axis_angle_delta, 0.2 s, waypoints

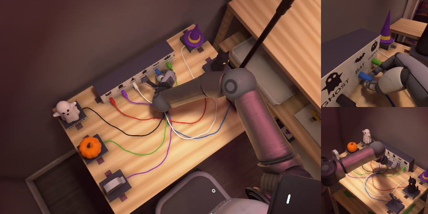R 608 -196 36, 65 2 -76, 3 -100 0, 3, tips 12 29 105, 13 51 107, 6 37 53, -8 36 47. Base. Camera 270 95 1064, 21 -19 -96, -63 -77 1

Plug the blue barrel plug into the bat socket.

position: -0.4 0.0 0.2; rotation: -0.03 -0.33 0.94 0.1; gripper: 0.6; thumb: -0.1 -0.3 0.0; index: 0.0 0.2 0.0; middle: 0.0 0.0 0.0; ring: 0.0 0.0 0.0
